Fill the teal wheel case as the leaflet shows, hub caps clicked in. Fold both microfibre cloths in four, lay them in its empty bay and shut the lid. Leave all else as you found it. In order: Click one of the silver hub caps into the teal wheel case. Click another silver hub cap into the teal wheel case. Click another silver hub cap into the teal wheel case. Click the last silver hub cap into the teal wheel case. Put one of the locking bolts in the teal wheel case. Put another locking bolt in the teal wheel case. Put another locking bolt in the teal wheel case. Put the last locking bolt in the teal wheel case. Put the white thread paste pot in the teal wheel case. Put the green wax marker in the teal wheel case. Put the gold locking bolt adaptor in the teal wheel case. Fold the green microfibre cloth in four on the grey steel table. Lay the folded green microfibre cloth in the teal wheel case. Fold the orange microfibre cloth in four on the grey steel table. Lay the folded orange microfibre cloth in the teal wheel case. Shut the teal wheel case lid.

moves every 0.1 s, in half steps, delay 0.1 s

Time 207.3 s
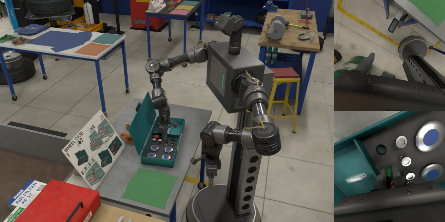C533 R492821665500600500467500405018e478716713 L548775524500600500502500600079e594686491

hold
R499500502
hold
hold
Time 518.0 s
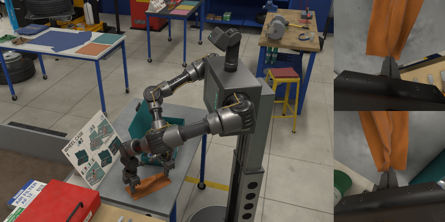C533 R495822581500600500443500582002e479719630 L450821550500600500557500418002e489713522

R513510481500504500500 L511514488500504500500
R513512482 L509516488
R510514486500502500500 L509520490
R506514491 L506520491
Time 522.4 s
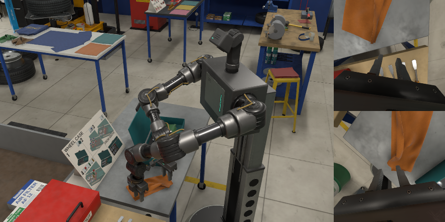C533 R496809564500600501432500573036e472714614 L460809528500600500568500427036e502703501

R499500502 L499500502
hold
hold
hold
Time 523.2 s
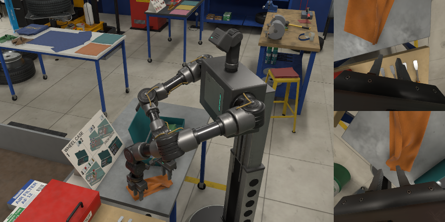C533 R496809565501600500432500573036e472714614 L460809530500600500568500427036e502703502

R485498505500516500500 L501498498502488501500
R475498509499526497500 L499498502502480501500
R469496513499532497500 L498496504502476501500
R465496516499534497500 L498496504503474499500
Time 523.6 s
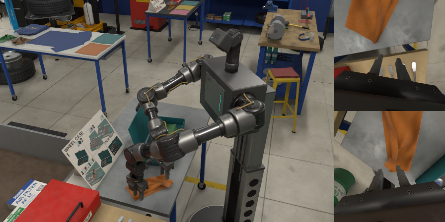C533 R492808566501600500443501582036e471714617 L460809529500600501575501434036e502704501

R466496514498534499500 L499496502503474499500
R467496512498536499500 L500496500502472501500
R467496512499536497500 L501496503504472502500
R464496513499534497500 L501496503504474502500
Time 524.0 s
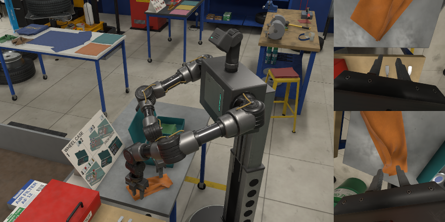C533 R485808569502600498465503594036e468715623 L459808530499600503587502450036e503705500

R464496513499534497500 L498498504502474501500
R464496513498534499500 L498498504503474499500
R467496512498534499500 L498498506503472499500
R465496511498536499500 L498496504502472501500
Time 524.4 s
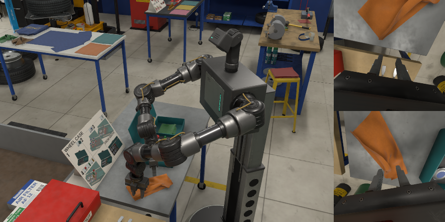C533 R477807572503600496490504599036e466715629 L459807530498600505595503468036e504706498

R466496508499536497500 L498496506502474501500
R465498507499534497500 L500496506504474502500
R464498504499534497500 L498498510504474502500
R462498503497534497500 L498498510504474500500
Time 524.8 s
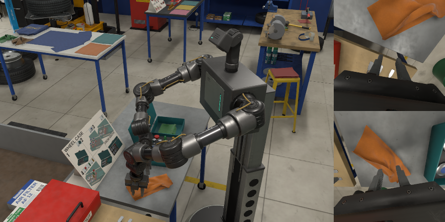C533 R470806573504600495515505599036e465715633 L459806532496600506599504487036e505708497

R461498501498534495500 L496498514505474498500
R461498499498534495500 L495496513504474500500
R460498496500534496500 L496496516504474500500
R459498494498536495500 L496498516504474500500
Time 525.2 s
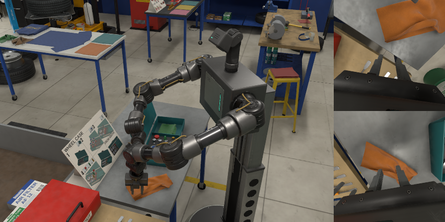C533 R462806574506600492539505592036e465716635 L458806534495600508600504506036e505709497

R460496492498536495500 L495498517507476499500
R460498492498534495500 L495498517507476499500
R458498491500534496500 L495496517504474500500
R460498492500534496500 L495498517504474500500
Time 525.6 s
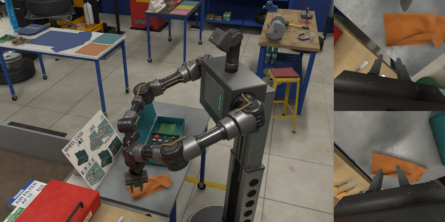C533 R453805572507599489561504579036e465716634 L457806538495599512597502524036e506711497

R463498491498534495500 L495498517504474500500e498502506
R464498492498534495500 L496498516504474500500
R469498491498534495500 L495498517504476500500
R471498488500528496500 L493498523504480500500
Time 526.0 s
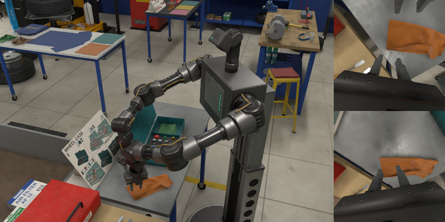C533 R446805570509599487579501561036e466716630 L456805541492599513591501542036e506712498

R477498482499522497500 L488498528504484500500
R490498476 L485498531
R505500474500504500500 L485500531
R508500482 L490498519
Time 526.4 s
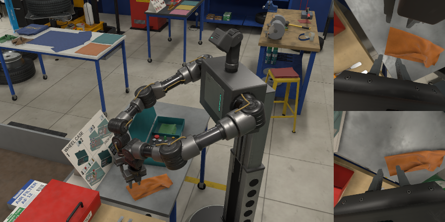C533 R442805566509598485586500551036e468715624 L453805547491598515587500550036e505714502

L497498507500498500500
hold
L500500500500500500500
hold
hold
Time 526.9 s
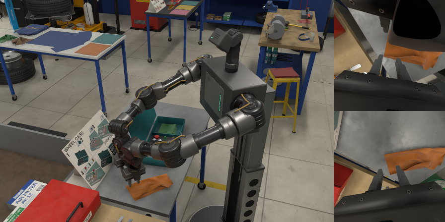C533 R443805565509599485586500550036e469715621 L452805549491598515586500551036e504714505

R500504500 L500504500
R502516501e497514501 L500516500e500516500
R502534501e497532503 L502534501e500534500
R500550500e500546500 L502550501e500548500
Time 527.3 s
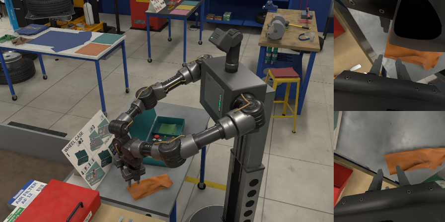C533 R443805565509598485586500550036e469716621 L452805549491598515586500551036e504715505

R498556499e504550495 L498556499e501550503
R500552500e503548497 L498552499e501548503
R500544500e500544500 L500544500e500544500
R500536500e496542505 L502536501e500542496
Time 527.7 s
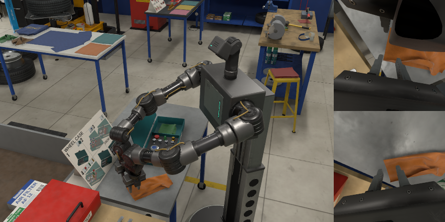C533 R443817565509599485586500550036e470726621 L452817549492598515586500550036e504725505

R500524500e495532507 L502524501e500532496
hold
hold
hold
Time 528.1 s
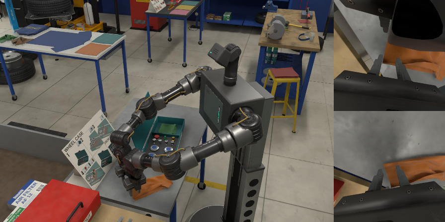C533 R443822565509598485586500550036e469732621 L452822549491598515586500550036e504731505

hold
hold
R498504504 L497504503
R497508507 L495508507
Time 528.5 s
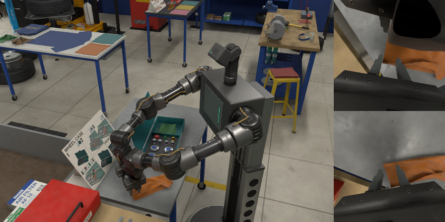C533 R443822565509598485586500550036e469732621 L452822549491598515586500550036e504731505

R495510511 L496510509
R496508509 L496510509
R499508502 L499510502
R502510494 L502510494
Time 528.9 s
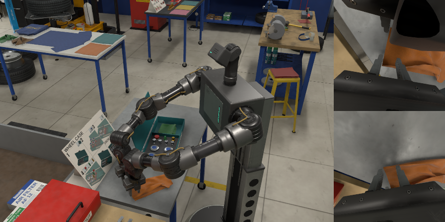C533 R442824566509598485586500551036e469733622 L451824550491598515586500550036e503732507

R504510491 L506510492
R507508490 L506508492
R506506492 L506506492
R504506495 L503504493
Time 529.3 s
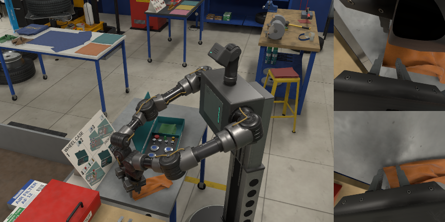C533 R443826565509598485586500551036e470734620 L452826549491598515586500550036e504733507

R504504495 L502504494
R504504495 L502504494
hold
hold
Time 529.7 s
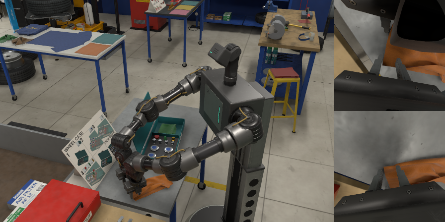C533 R444827564509598485586500551036e471735618 L453827548491598515586500550036e504734505

R500500500
hold
hold
R500502500 L502500501
R500504500 L502504501
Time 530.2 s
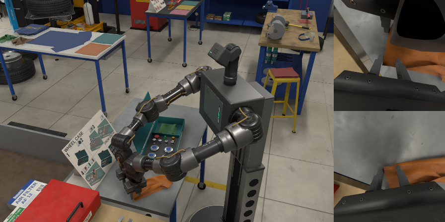C533 R444827564509598485586500551036e471735618 L453827548491598515586500550036e504734505

R500506500 L500506500
R500506500 L500508500
R500508500 L500508500
R500508500 L500508500
